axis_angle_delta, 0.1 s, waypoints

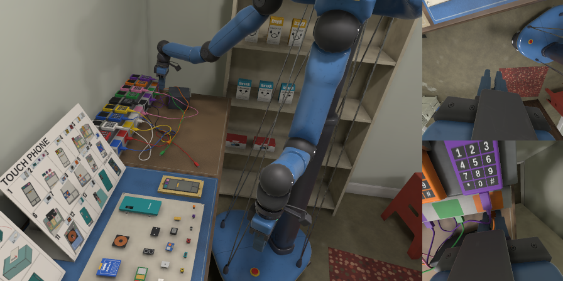R 404 -691 46, 6 -3 -100, -39 -92 0, 15. L 325 468 112, 0 0 -100, -72 -70 0, 13. Base. Camera 657 936 792, -28 -78 -55, -96 28 8

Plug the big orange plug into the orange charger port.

right position: -0.2 0.0 0.0; rotation: 0.68 0.50 -0.54 0.2; gripper: 2.5
left position: 0.0 0.0 0.0; gripper: 1.3
base: 0.0 0.0 0.0
